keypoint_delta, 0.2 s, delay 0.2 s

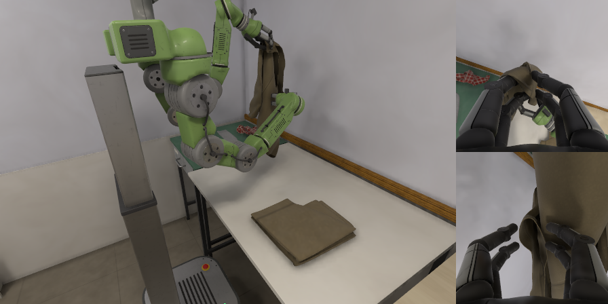R 253 298 1173, 5 14 99, -100 0 5, 46, tips 18 -31 146, 18 31 147, -18 31 147, -18 -31 147. L 182 48 1167, 75 54 39, 60 -29 -74, 0, tips 19 4 147, 18 -12 147, -18 -5 147, -18 10 148. Base. Camera 684, -3 44 90, 100 6 0

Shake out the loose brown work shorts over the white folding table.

R500500500495500500504500500t500500500i500500499m500500499r500500499 L500500499497500505502497498t499472482i500540474m500538473r500460472 B500500500
